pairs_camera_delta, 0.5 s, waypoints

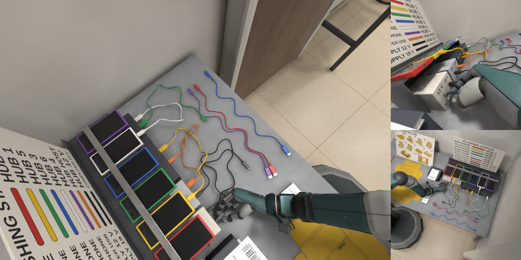R 83 261 630, -69 67 28, -60 -74 31, 0, tips 16 36 124, 16 57 125, 7 45 64. Base. Camera 719, -5 -31 -95

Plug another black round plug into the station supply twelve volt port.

position x=-1 y=+0 z=+0 rotation rx=+0.2 ry=+0.2 rz=+0.0 grip=+1 thumb thumb_x=+2 thumb_y=+12 thumb_z=-3 index index_x=+2 index_y=-11 index_z=-4 middle middle_x=+0 middle_y=+0 middle_z=+0 | base forward=+0 left=+0 turn_left=+0.0
